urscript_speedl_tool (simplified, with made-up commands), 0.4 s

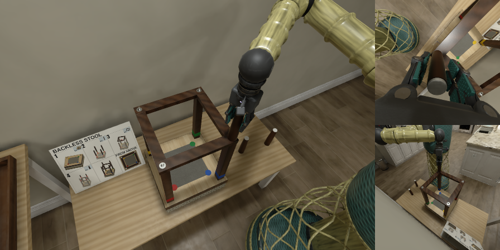R 180 566 440, 0 100 -1, -77 0 64, 45. Base. Camera 1181, 1 80 60, 100 -1 0

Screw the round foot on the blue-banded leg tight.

speedl(in_tool([0.000, 0.000, -0.001, 0.00, -0.01, -1.89]), a=5)
rq_move(153)
set_base([0.000, 0.000, 0.000])
